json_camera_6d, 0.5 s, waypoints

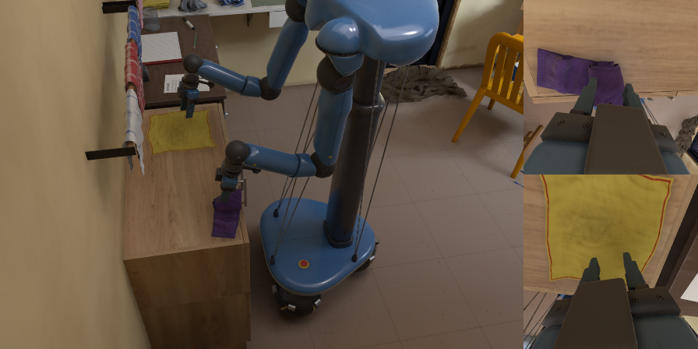R -312 -262 2016, -21 74 64, -50 -64 58, 45. L -132 62 1707, -24 60 76, -2 -79 61, 50. Base. Camera 2124, 1 -71 -71
{"right": {"position": [-0.312, -0.262, 2.016], "rotation": [-0.842, 0.200, -0.501, -0.499, -0.642, 0.582], "gripper": 0.045}, "left": {"position": [-0.132, 0.062, 1.707], "rotation": [-0.971, -0.128, -0.203, -0.024, -0.791, 0.612], "gripper": 0.050}, "base": [0.000, 0.000, 0.000]}

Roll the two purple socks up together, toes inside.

{"right": {"position": [-0.312, -0.262, 2.016], "rotation": [-0.842, 0.200, -0.501, -0.499, -0.642, 0.582], "gripper": 0.045}, "left": {"position": [-0.135, 0.049, 1.727], "rotation": [-0.970, -0.114, -0.213, -0.074, -0.698, 0.713], "gripper": 0.050}, "base": [0.000, 0.000, 0.000]}
